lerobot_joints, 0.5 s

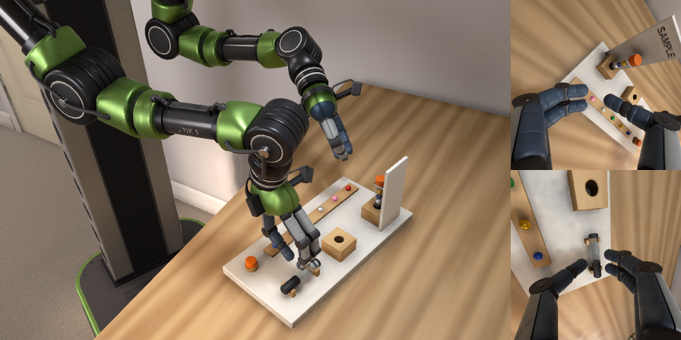R joints -32 35 59 5 -108 21, 616 99 70, 42 8 -91, 89 18 43, 24, tips 0 -21 145, 12 20 147, -12 20 147. L joints 23 -19 120 53 -52 98, 496 302 104, 57 8 -81, 69 -58 43, 20, tips 0 19 129, 12 -18 130, -12 -18 130. Torso joints 654. Camera 1083 -224 709, -68 38 -62, 53 84 -7
{"right_j1.pos": -31.9, "right_j2.pos": 35.5, "right_j3.pos": 59.2, "right_j4.pos": 5.3, "right_j5.pos": -108.4, "right_j6.pos": 21.5, "right_grip.pos": 19, "right_thumb_x.pos": 0.0, "right_thumb_y.pos": -21.1, "right_thumb_z.pos": 145.3, "right_index_x.pos": 11.5, "right_index_y.pos": 20.3, "right_index_z.pos": 146.6, "right_middle_x.pos": -11.5, "right_middle_y.pos": 20.3, "right_middle_z.pos": 146.6, "left_j1.pos": 23.3, "left_j2.pos": -18.8, "left_j3.pos": 119.7, "left_j4.pos": 53.3, "left_j5.pos": -52.0, "left_j6.pos": 98.3, "left_grip.pos": 16, "left_thumb_x.pos": 0.0, "left_thumb_y.pos": 18.8, "left_thumb_z.pos": 129.3, "left_index_x.pos": 11.5, "left_index_y.pos": -18.0, "left_index_z.pos": 130.3, "left_middle_x.pos": -11.5, "left_middle_y.pos": -18.0, "left_middle_z.pos": 130.3, "t1.pos": 653.9}

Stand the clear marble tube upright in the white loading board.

{"right_j1.pos": -31.4, "right_j2.pos": 38.2, "right_j3.pos": 50.6, "right_j4.pos": 5.4, "right_j5.pos": -102.8, "right_j6.pos": 19.9, "right_grip.pos": 20, "right_thumb_x.pos": 0.0, "right_thumb_y.pos": -21.8, "right_thumb_z.pos": 146.0, "right_index_x.pos": 11.5, "right_index_y.pos": 20.0, "right_index_z.pos": 146.7, "right_middle_x.pos": -11.5, "right_middle_y.pos": 20.0, "right_middle_z.pos": 146.7, "left_j1.pos": 23.3, "left_j2.pos": -18.8, "left_j3.pos": 119.7, "left_j4.pos": 53.3, "left_j5.pos": -52.0, "left_j6.pos": 98.2, "left_grip.pos": 15, "left_thumb_x.pos": 0.0, "left_thumb_y.pos": 18.9, "left_thumb_z.pos": 129.4, "left_index_x.pos": 11.5, "left_index_y.pos": -18.1, "left_index_z.pos": 130.3, "left_middle_x.pos": -11.5, "left_middle_y.pos": -18.1, "left_middle_z.pos": 130.3, "t1.pos": 653.9}
